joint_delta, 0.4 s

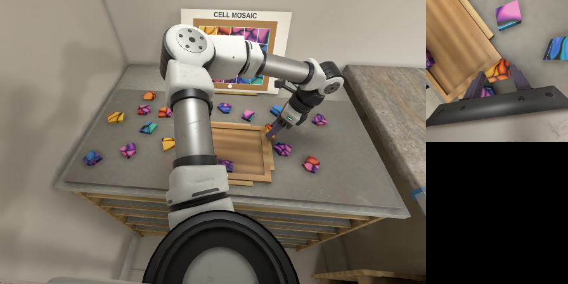R joints -20 109 105 102 79 93 -140, 690 -158 48, 0 37 -93, 89 -42 -17, 56. Torso joints 624. Base. Head 5 53. Camera 244 7 547, 60 5 -80, 9 -100 0

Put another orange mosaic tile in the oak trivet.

R498504496500496503502492 B500500500 E499500
